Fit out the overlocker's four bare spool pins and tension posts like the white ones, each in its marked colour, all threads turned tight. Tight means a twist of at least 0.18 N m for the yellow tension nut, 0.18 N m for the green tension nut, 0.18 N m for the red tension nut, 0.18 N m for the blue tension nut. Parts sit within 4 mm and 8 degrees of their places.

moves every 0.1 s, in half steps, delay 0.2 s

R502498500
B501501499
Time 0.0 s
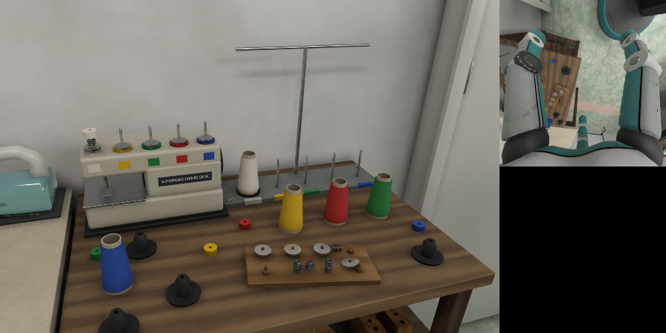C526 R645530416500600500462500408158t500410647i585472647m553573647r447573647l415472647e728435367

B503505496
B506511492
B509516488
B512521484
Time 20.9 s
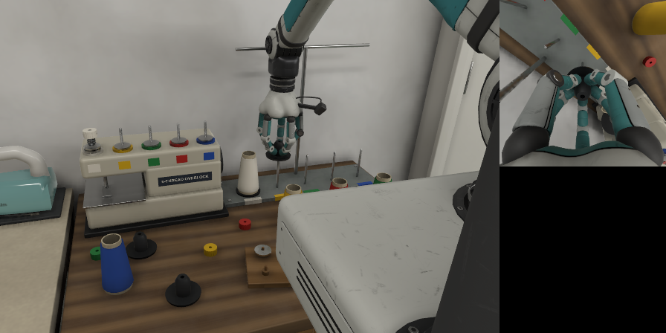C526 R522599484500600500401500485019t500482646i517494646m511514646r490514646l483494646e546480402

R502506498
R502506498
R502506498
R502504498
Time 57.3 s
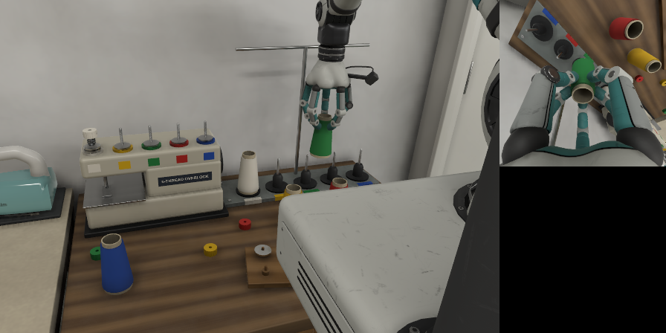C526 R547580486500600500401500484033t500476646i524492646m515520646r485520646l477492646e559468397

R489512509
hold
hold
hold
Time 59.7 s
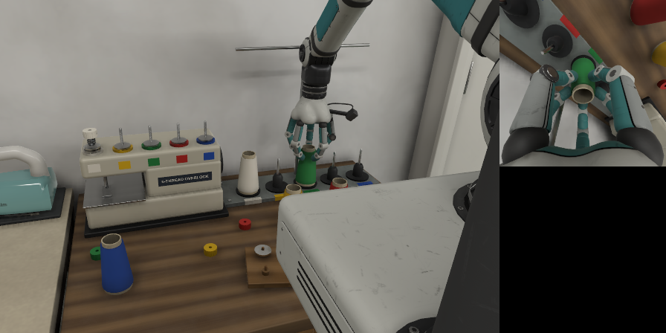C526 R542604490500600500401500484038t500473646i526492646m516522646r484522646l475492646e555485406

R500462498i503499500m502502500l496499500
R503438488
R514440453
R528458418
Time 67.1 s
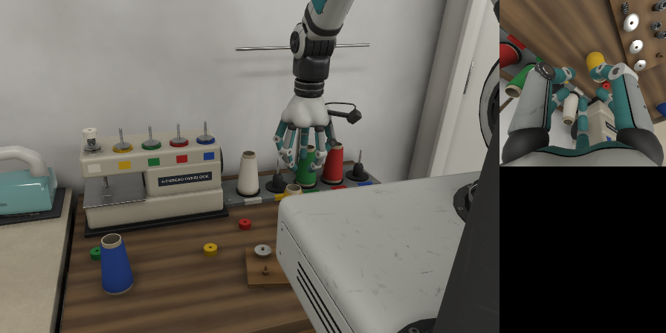C526 R531592449500600501401500484048t500468647i530490646m519526647r481526646l469490646e551455382

R499500494
hold
hold
R502528500
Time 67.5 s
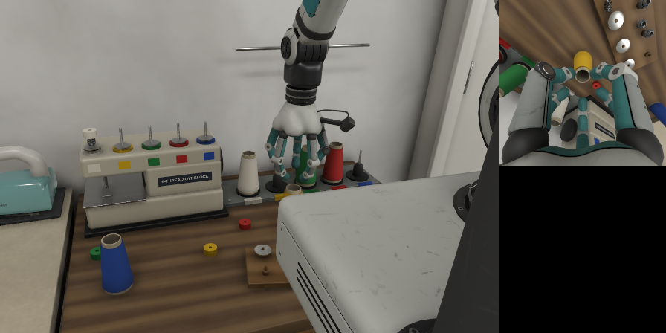C526 R528594443500600500401500484048t500468647i530490646m519526647r481526646l469490646e549453380

R502558500
R502570498
R502560500t500502500i499500500m499498500r501499500l501500500
R502536498t500505500i496501500m497496500r502496500l504501500
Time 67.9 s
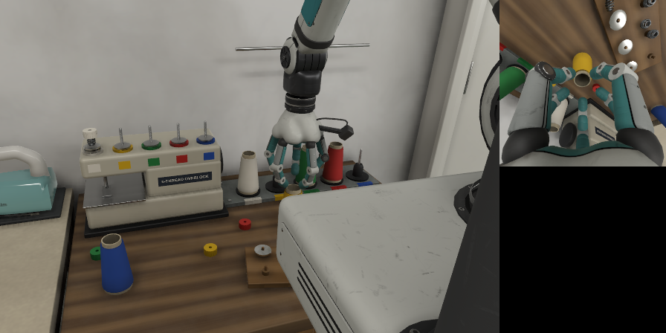C526 R527600443500600500401500484048t500468647i530490646m519526647r481526646l469490646e548457384

R502514498m497496500
Rt500505500i496501500m497496500r503496500l504501500
R502498498t500502500i496501500m497496500r503497500l504502500
Rt500499500i496502500m497496500r503497500l504502500
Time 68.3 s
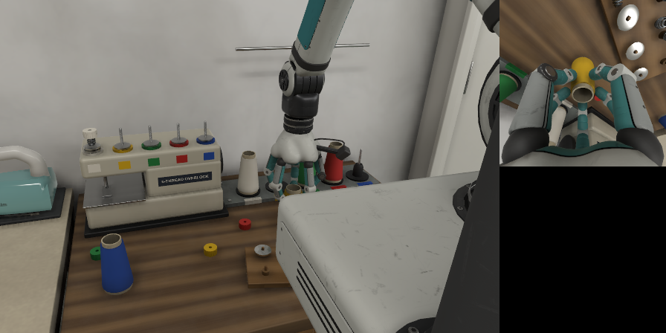C526 R527609443500600500401500484041t500472647i528491646m517523647r482524646l472491646e546462389

Ri495502500m500500499r503496500l504502500
R502496500t500504498i496502498m496495497r502497498l504501498
R504480504t500511496i488504494m491488493r507490494l512504494
R503460512t500513494i484505491m489485491r510487491l516505491
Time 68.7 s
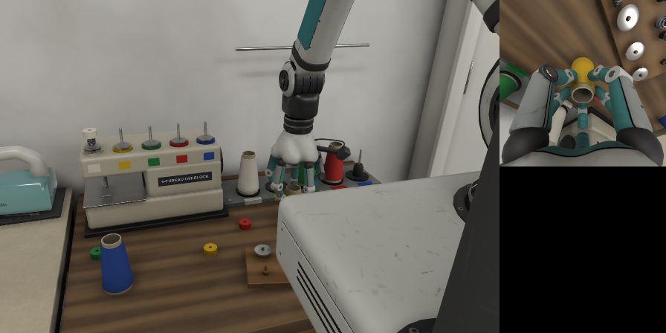C526 R527609443500600500401500484038t500472647i525492647m515521647r485521647l475492647e547462389

R503438534500502500500t500512495l515505492
R503426555i484506492m489485491r510487492l516505492
R502422568500502500500t500513494i482507490m488484490r510485491l518505491
R501426574500502500500t500515493i480507489m486482488r512483490l520506490
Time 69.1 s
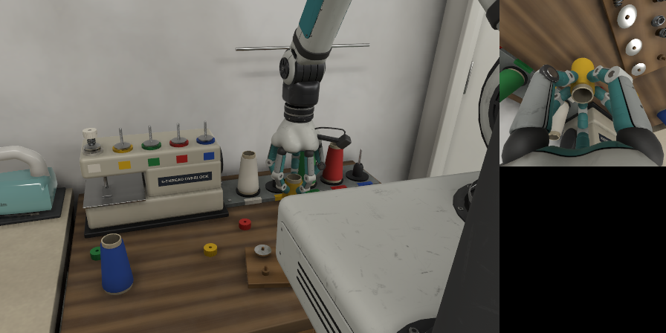C526 R527601447500600500401500484034t500475646i524492646m515520646r486520646l476492646e548459386

R499432580500502500500i479507488m486481488r512482489l521506489
R494442584500502500500
R488458589
R481478591502502500500
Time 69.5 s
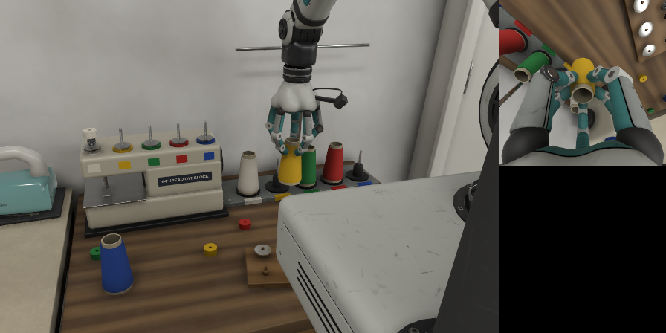C526 R527586463500600500401500486033t500475646i524492646m515520646r486520646l476492646e550459387

R481498575
R487508551500502500500
R494508524
hold
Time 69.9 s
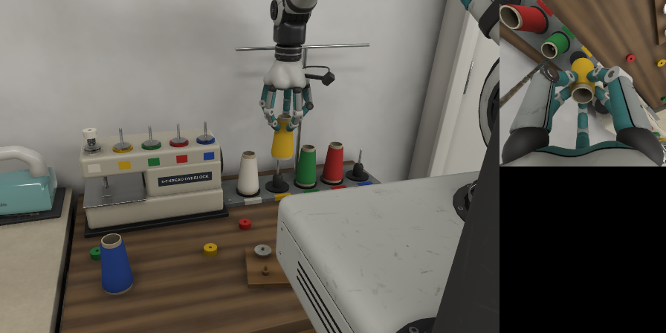C526 R523581481500600500401500487033t500475646i524492646m515520646r486520646l476492646e548469395

hold
R502496498502500502500
Rt500516492i480508488m485481487r512483489
hold
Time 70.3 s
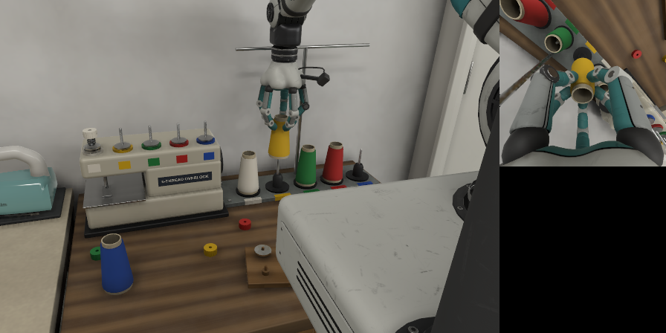C526 R522582484500600500401500487033t500475646i524492646m515520646r486520646l476492646e547472397

R502500498
R504504498
R504514496
R504534498
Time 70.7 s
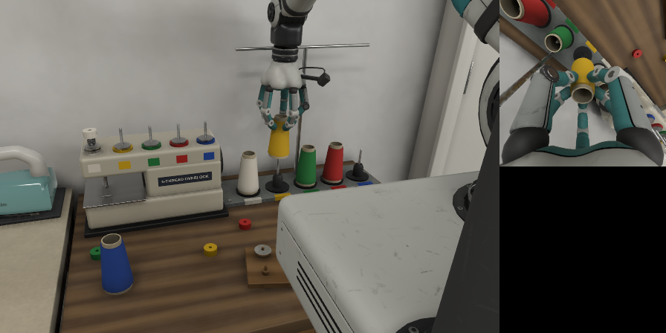C526 R522582484500600500401500487033t500475646i524492646m514520646r486520646l476492646e548472397

R502554498
R502568498
R502572498
R502564498
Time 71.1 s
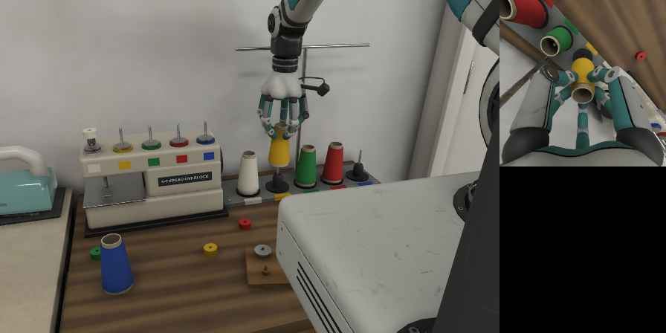C526 R523591484500600500401500487033t500475646i524492646m514520646r486520646l476492646e547477401

R502550498t500512494i485506492m489485491r509487492l515505492
R502526498t500504499i495502498m496495498r503495498l505502498
R502506498t500499500i501500500m500501500r500501500l499500500
hold
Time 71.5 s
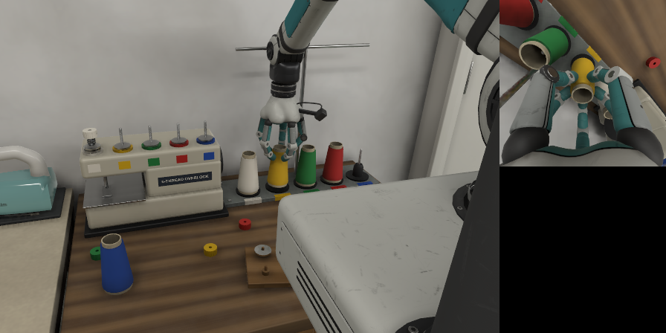C526 R523603484500600500401500487033t500475646i524492646m514520646r485520646l476492646e546482403

Rt500499500m500500499r500500499
Rt500499500i500500499r500500499l500499500
Rt500497500i502499500m502502500r498502500l498499500
Rt500495500i504498500m502503500r497503500l496498500
Rt500497500m503503500
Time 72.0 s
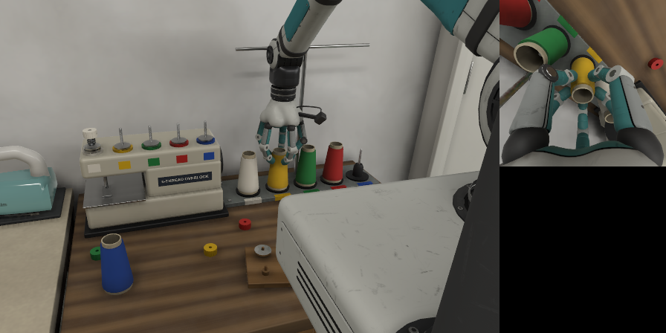C526 R523604484500600500401500487039t500472646i526492646m516522646r484522646l474492646e546483404

R502492498m502503500r499502500
R502466498
R502436496t500499500i501500500l499500500
R508416479r499501500
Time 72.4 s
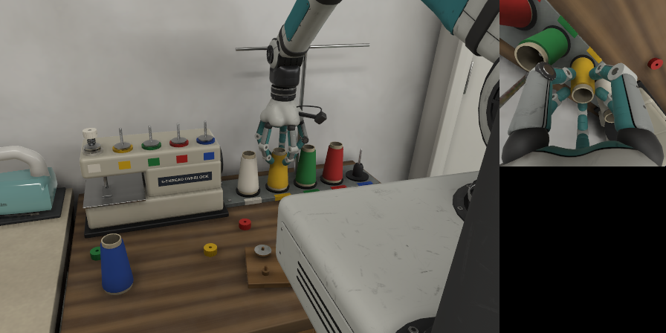C526 R523604484500600500401500487046t500469646i529490646m518525646r482525646l471490646e546483403

R512416457
R509444429
R497476407
R471496403
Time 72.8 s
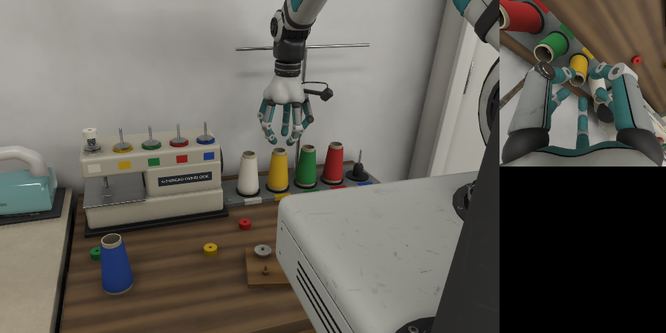C526 R524587478499600501401500487048t500468646i530490646m519526646r481526646l470490646e548471397

R446498409
R432498415
R425498421
R423498422
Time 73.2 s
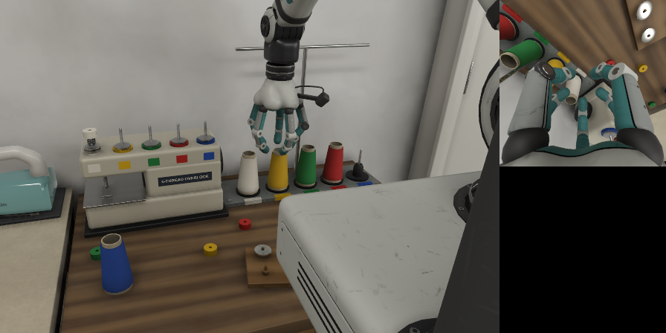C526 R516586458500600501401500487048t500468646i530490646m519526647r481526646l470490646e546459386

R421498424
R419496426
R418498428
R420498428
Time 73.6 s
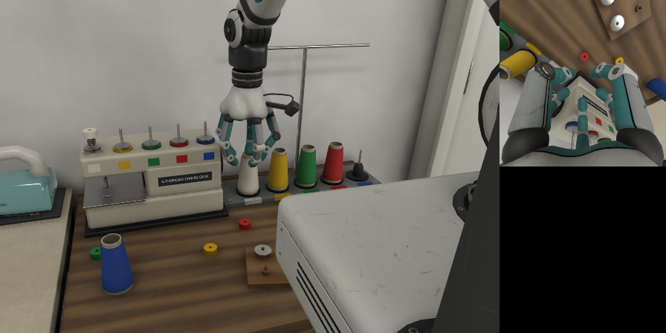C526 R499586442500600501401500487048t500468646i530490646m519526647r481526646l470490646e539455378

R420498428
R421498426
R419498426
R418498428
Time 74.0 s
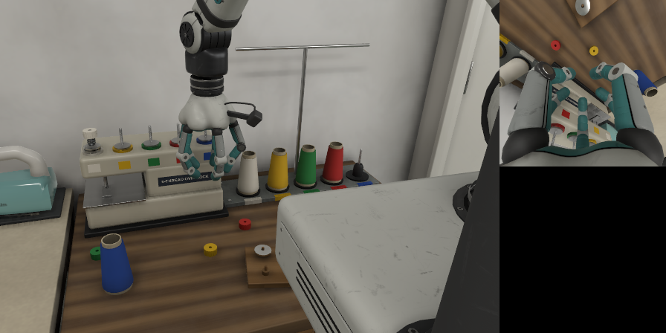C526 R481586427500600500401500487048t500468646i530490646m519526647r481526646l470490646e531454371

R420498428
R420500428
R421504426
R420512428
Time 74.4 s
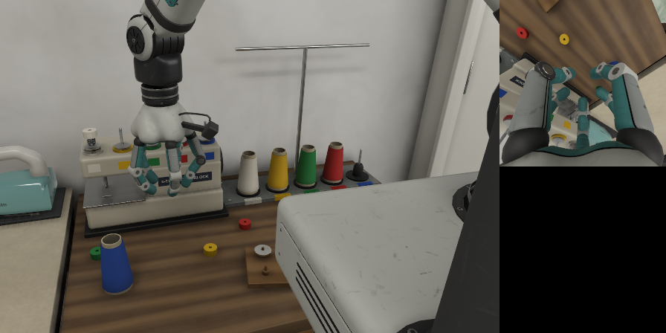C526 R461586410500600500401500487048t500468646i530490646m519526647r481526646l470490646e522455363

R426518433
R447528449
R467532467
R487520487
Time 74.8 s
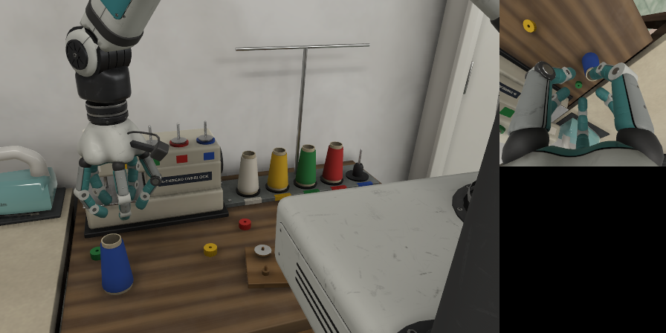C526 R446591396500600500401500487048t500468646i530490646m519526647r481526646l470490646e513460358

R498506496
hold
hold
R502526500
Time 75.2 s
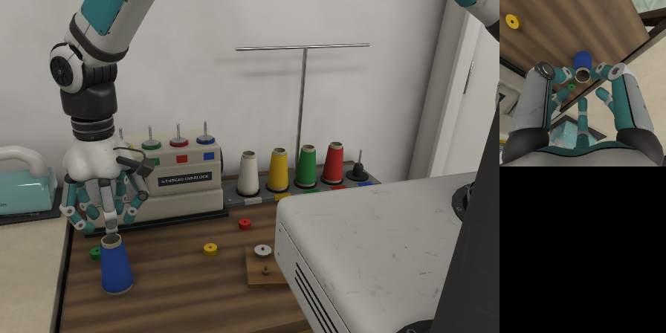C526 R444594394500600500401500487048t500468646i530490646m519526647r481526646l470490646e510462358

R500556500
R502568498
R502560498t500501500i499501500m499499500l501500500
R504538498t500504500i496502500m497496500r502497500l504501500
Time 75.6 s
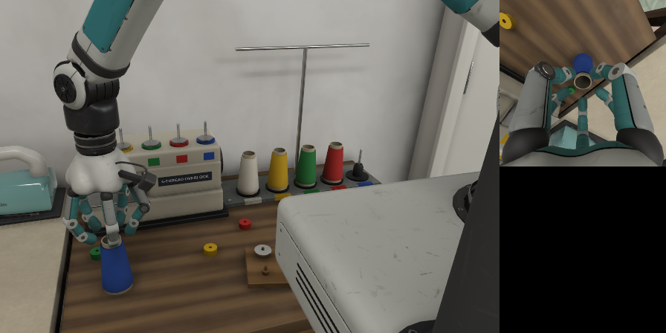C526 R443602395500600500401500487048t500468646i530490646m519526647r481526646l470490646e508465360

R502514498
Rt500504500i496501500m497496500l504502500
Rt500504500i496501500m497496500r502497500l504502500
Rt500504500i496501500m497496500l504502500
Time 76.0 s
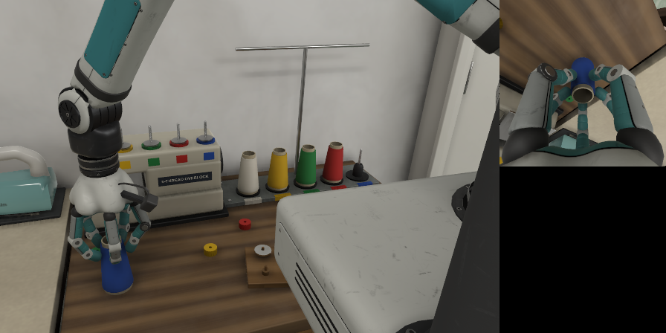C526 R444609394500600500401500487041t500472646i527492646m516523647r483524646l473491646e504470362

Rt500499500i495501500m500499500r502497501l502500500
R504496500t500499500i501500500r502497501l500499500
R514484505r503496500
R527470515t500507497i491503496m494492496r504494496l509503496
R553464531t500513494i482506491m489485491r509488491l518506491
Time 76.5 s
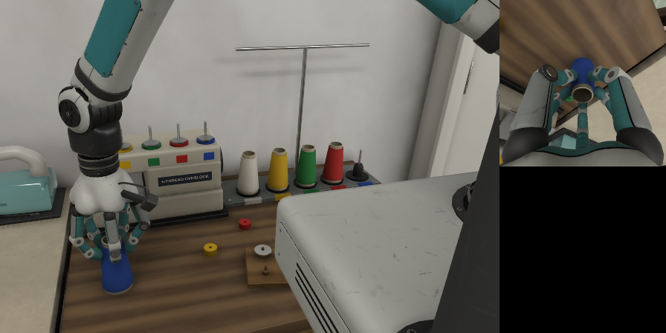C526 R444608395500600500401500487037t500472647i526492647m516521647r485521647l474491647e505470361

R578468547r509488492
R591474555t500513494i481506490m489484490r510487491l518506491
R593478557t500514494i479507489m487483489r511485491l520506490
R593480557500500498500t500516492i477507487m486481487r512483489l522507488
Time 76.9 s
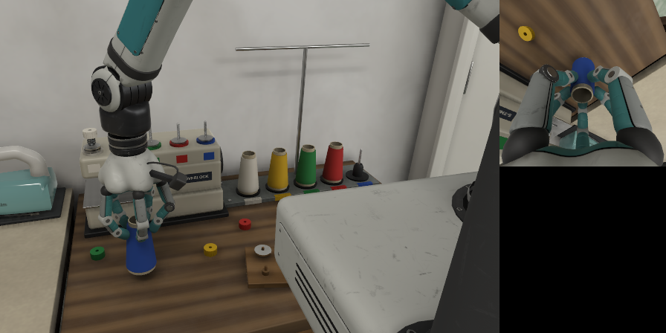C526 R456602403499600500401499487033t500474646i524492646m514520646r486520646l476492646e512464364

R593482557
R593482557
R593482557
R593482557
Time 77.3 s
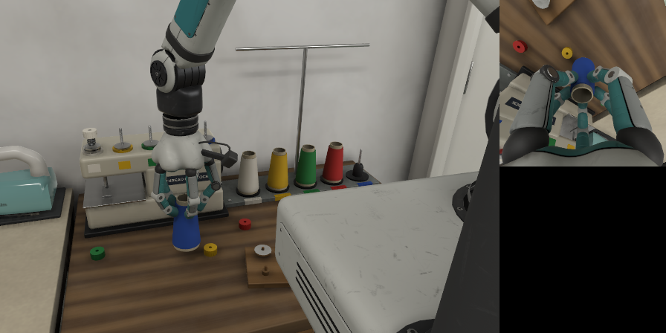C526 R476598415500600500401500487033t500475646i524493646m514520646r486520646l476492646e522458369

R593482557
R593482557
R593482557
R593482557
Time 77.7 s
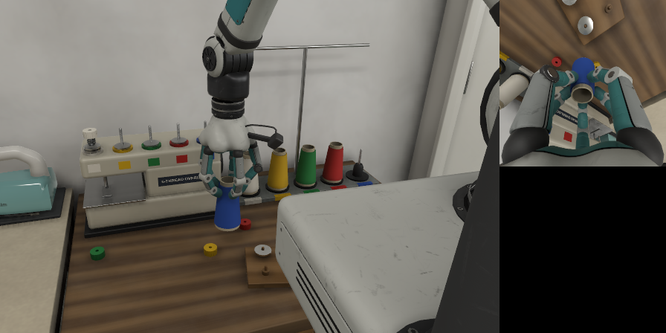C526 R495595428500600500401500487033t500475646i524493646m514520646r486520646l476492646e533455373

R593482557
R593484557
R593484557
R593484557
